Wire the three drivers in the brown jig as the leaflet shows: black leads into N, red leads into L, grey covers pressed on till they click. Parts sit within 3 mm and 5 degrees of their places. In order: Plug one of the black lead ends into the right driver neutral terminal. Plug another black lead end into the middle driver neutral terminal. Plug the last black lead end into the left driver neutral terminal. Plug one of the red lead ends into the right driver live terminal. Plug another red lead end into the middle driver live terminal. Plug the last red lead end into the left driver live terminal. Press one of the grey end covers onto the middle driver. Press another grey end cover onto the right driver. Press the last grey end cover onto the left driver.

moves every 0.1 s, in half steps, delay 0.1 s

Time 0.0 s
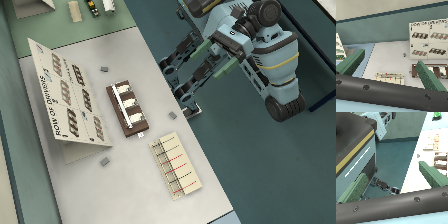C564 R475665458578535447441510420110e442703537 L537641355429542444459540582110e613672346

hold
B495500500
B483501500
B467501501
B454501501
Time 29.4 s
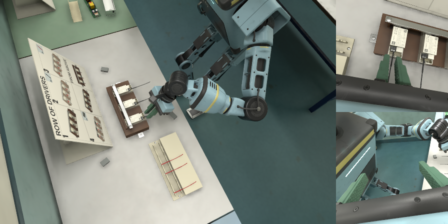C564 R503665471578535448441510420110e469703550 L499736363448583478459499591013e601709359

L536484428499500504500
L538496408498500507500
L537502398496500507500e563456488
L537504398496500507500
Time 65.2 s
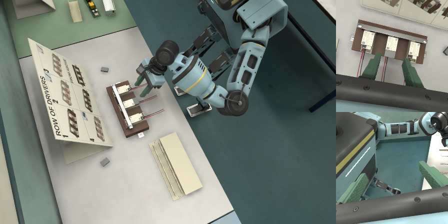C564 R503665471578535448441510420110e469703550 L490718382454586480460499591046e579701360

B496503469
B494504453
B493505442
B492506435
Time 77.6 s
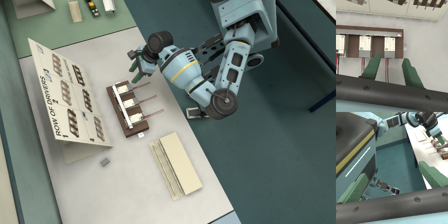C564 R510665504549535420413510451110e513703589 L483718398451586489477499597046e564688348

B486527481
B484530479
B483533477
B482535475
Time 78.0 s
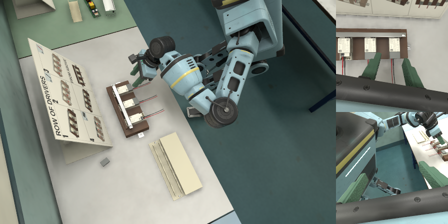C564 R517665498545535418411510456110e523703584 L484718394450586492482499598046e563688341

B481536474
B481536475
B481536475
B482535475
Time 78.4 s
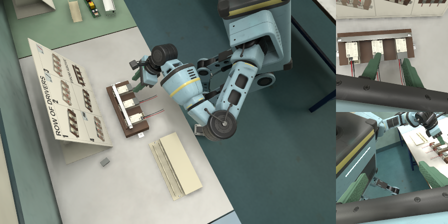C564 R526665489538535415408510463110e539703574 L486718387450586496490499599046e560688329

B483533477
B484530479
B486527481
B488523484
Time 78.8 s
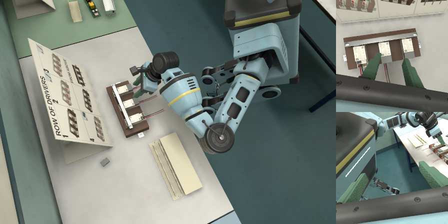C564 R534665480532535412405510469110e553703564 L487719381450586499497499600046e557688318

B490518487
B493513490
B495508494
hold
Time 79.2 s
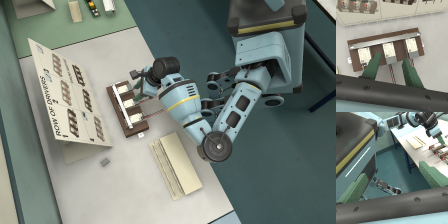C564 R539664474528535411404510473110e561703558 L487718378450586502501499600046e554688312

hold
hold
hold
hold
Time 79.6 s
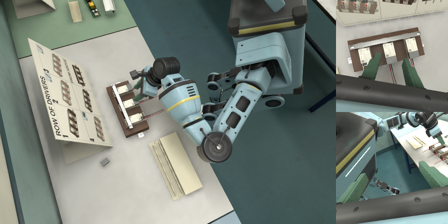C564 R539665474528535411404510474110e562703557 L487718378450586502502499600046e554688312

hold
hold
hold
L497502488500504500500
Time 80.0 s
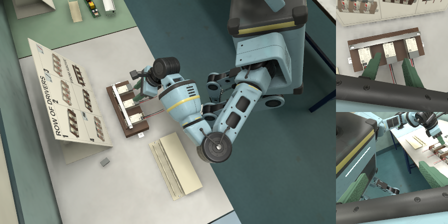C564 R539665474528535411404510474110e562703557 L488718378450586502502499600046e554688312

L495504474500508500500
L491506455501514502500
L486510437501520502500
L481512418501526504500
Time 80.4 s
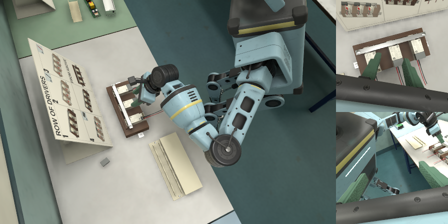C564 R539665474528535411404510474110e562703557 L486720371449586506510499600046e560684308

L478514407501530504500
L478514400501532504500
L478516400501532504500
L478514400501532504500
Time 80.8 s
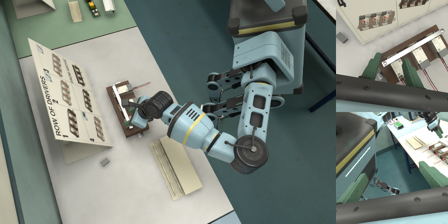C564 R540665474528535411404510474110e562703557 L481723350450585518531498595046e574670301

L478514400502532506500
L478516400502532506500
L478516400501532504500
L478518402502532501500
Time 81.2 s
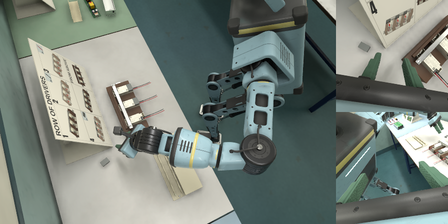C564 R540665474528535411404510474110e562703557 L476727325453582533555498583046e577667301

L481522405502532501500
L484528413501528504500
L485536425501524504500
L491546455501516502500
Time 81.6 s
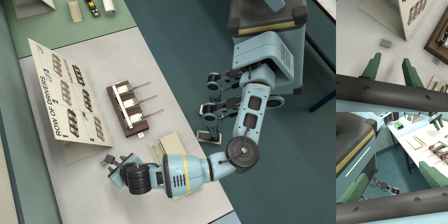C564 R539665474528535411404510474110e562703557 L471733306460580544572498570046e567679304

L497548482
L500536494
L499522498
L499510498499500498500
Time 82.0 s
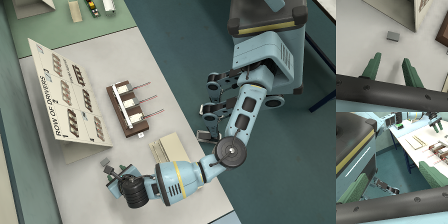C564 R539665474528535411404510474110e562703557 L471741304461580545574498568046e565683306

hold
hold
L501500502
L500500500500500500505
L501498496498500499500
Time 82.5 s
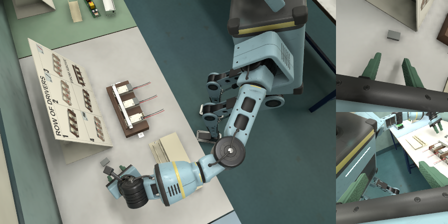C564 R539665474528535411404510474110e562703557 L471741304461581545574498567046e564684306

L500494494495500495515
L490496501491502490500
L475500515488502489500
L460508536
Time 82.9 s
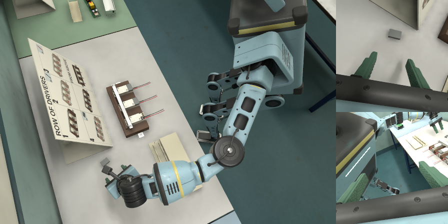C564 R540664474528535411404510474110e562703557 L470740303465584542574498567062e562684307

L454516551
L459518547
L469512536e476506517
L481506522
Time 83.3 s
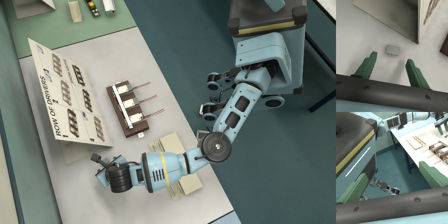C564 R539665474528535411404510474110e562703557 L461743313467586539575498567062e553689312

L491504513
hold
L498500501
L498500501499500498500
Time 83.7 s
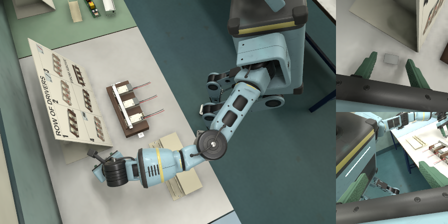C564 R539665474528535411404510474110e562703557 L458744316467586539575498567062e551689314

hold
L500500500500500500500
L502502499500500500490
L501510502500504500500
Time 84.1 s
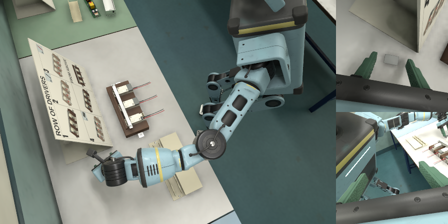C564 R539665474528535411404510474110e562703557 L458744316468586539574498567062e551689314

L499520504501508502481
L499522504
L500516500
hold
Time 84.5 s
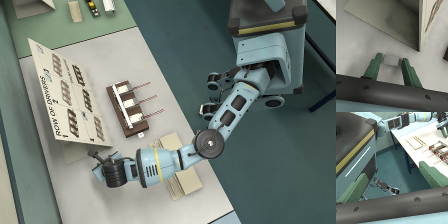C564 R539665474528535411404510474110e562703557 L458747317468586540577498564042e550690315

L500502500
L500500500499500498460
L500500500499500498460
L500502500500500500490
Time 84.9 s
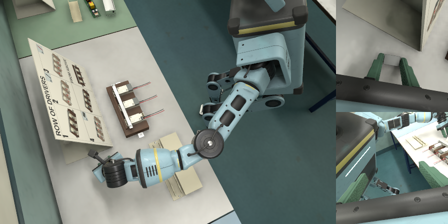C564 R539665474528535411404510474110e562703557 L458748316469586540577498564032e549691316

L501502502500500500490
L500502500500500500490
L500502500
hold
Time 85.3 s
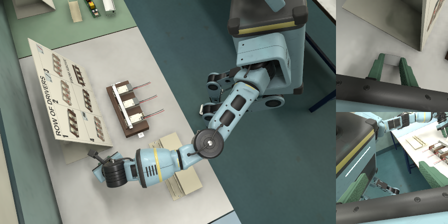C564 R540665474528535411404510474110e562703557 L458748317469586540577498564032e549691315

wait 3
L500492500
L503482497
L515472481
L533466463
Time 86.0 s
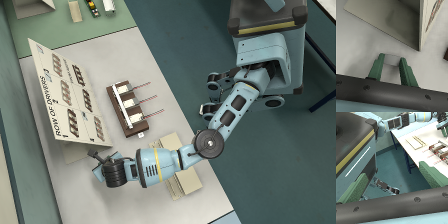C564 R539665474528535411404510474110e562703557 L459746316469586540577498564032e551689314

L557464451500494500500
L570464453498486501500
L557468490498476501500
L539478535500466500500
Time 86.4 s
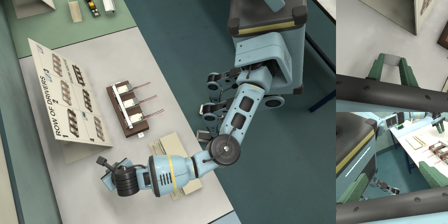C564 R539664474528535411404510474110e562703557 L471739306466587536571499570032e567679304

L529484556500462500500
L528484561500462500500
L527486565500462500500
L527488567500460500500
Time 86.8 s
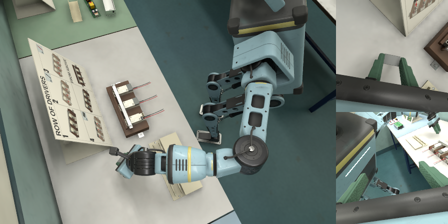C564 R539665474528535411404510474110e562703557 L478735319457587525548499588032e578667301

L526488570500458500500
L524488570502458499500
L524488570502460499500
L526488570500460500500
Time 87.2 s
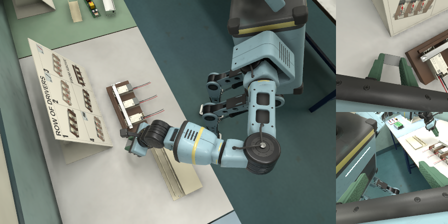C564 R539665474528535411404510474110e562703557 L484733332452587512523499597032e580663301

L530488575500454500500
L532486584502446499500
L530488585502446499500
L529494579500450500500e429590527
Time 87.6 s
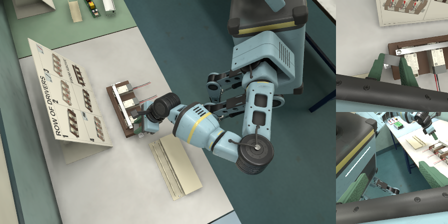C564 R540665474528535411404510474110e562703557 L491729351452587494484498599032e572674302

L522504562500460500500e435574529
L511518540500474500500
L505524519499488498500
L502518506499496498500
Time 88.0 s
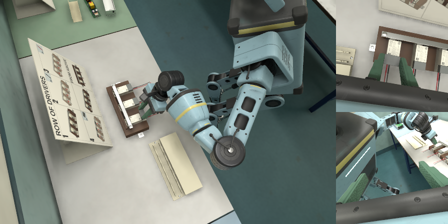C564 R539665474528535411404510474110e562703557 L495730362454587482461499592032e563685307

L501510502
hold
L500502500
hold
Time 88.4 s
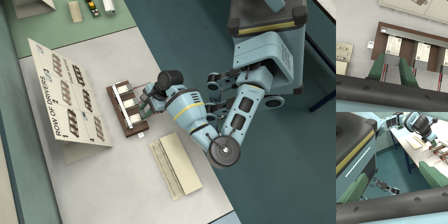C564 R539665474528535411404510474110e562703557 L495733363455587481460499591032e561687308

hold
L500506500
L500512500
L498514501
L498512501
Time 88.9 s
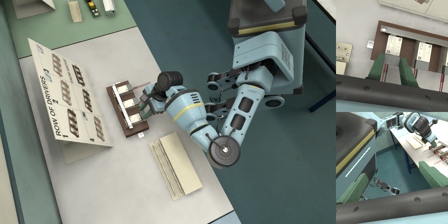C564 R539665474528535411404510474110e562703557 L495734363455587481460499591032e561687308

L498512499
L497512497
L497514497
L495518497
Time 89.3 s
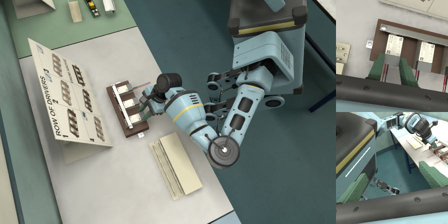C564 R540665474528535411404510474110e562703557 L495737363455588481460499591032e561688308

L493518498
L493522498500500500500
L493524498
L493520498
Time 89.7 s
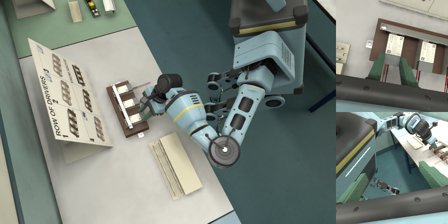C564 R540664474528535411404510474110e562703557 L495737363454587481459499591032e562688308

L495514497
L498506499
L498500499
L498496499
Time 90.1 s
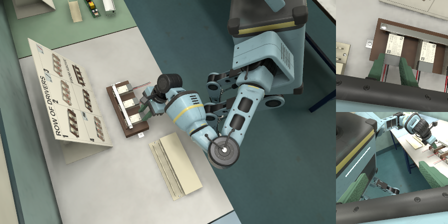C564 R539665474528535411404510474110e562703557 L495737363455587481459499591032e562688308

L500494500
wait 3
L500494500500500500514
hold
hold
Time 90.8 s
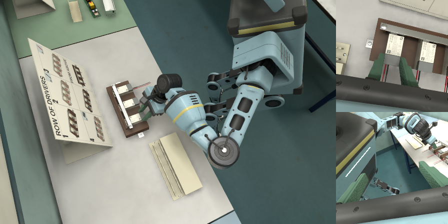C564 R539664474528535411404510474110e562703557 L495737363455587481459499591039e562688308

hold
L500502500
hold
hold
L502490501
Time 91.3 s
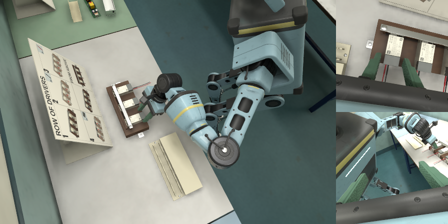C564 R539665474528535411404510474110e562703557 L495737363455587481459499591046e562688308

L507476504
L509460510501500498500
L510450520503500495500
L509442531506498490500
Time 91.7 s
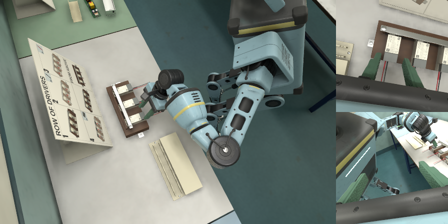C564 R540665474528535411404510474110e562703557 L497729365456588482459499591046e560687308

L507440540507498488500
L504450536507500488500
L502462530505500488500
L502474522504500491500e472498518
